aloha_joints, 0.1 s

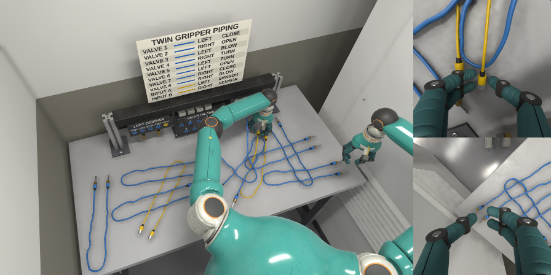R joints 134 69 -92 99 114 -91 -33, 498 -187 208, -1 -3 -100, 1 100 -3, 15, tips 0 -17 146, 12 15 146, -12 15 146. L joints 104 46 -74 62 90 -87 -41, 638 181 24, 0 0 -100, -19 98 0, 18, tips 0 18 144, 12 -17 146, -12 -18 145. Torso joints 406. Base. Camera -222 146 1128, 55 19 -82, 35 -94 2
[1.808, 0.811, -1.292, 1.081, 1.569, -1.513, -0.721, 0.15, 0.000, 0.018, 0.144, 0.012, -0.017, 0.146, -0.012, -0.018, 0.145, 2.346, 1.210, -1.610, 1.729, 1.990, -1.585, -0.578, 0.12, 0.000, -0.017, 0.146, 0.012, 0.015, 0.146, -0.012, 0.015, 0.146, 0.406, 0.000, 0.000, 0.000]

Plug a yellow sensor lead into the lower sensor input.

[1.792, 0.804, -1.293, 1.076, 1.560, -1.497, -0.724, 0.14, 0.000, 0.017, 0.144, 0.012, -0.017, 0.145, -0.012, -0.016, 0.146, 2.346, 1.209, -1.610, 1.728, 1.990, -1.585, -0.579, 0.12, 0.000, -0.017, 0.146, 0.012, 0.015, 0.146, -0.012, 0.015, 0.146, 0.406, 0.000, 0.000, 0.000]
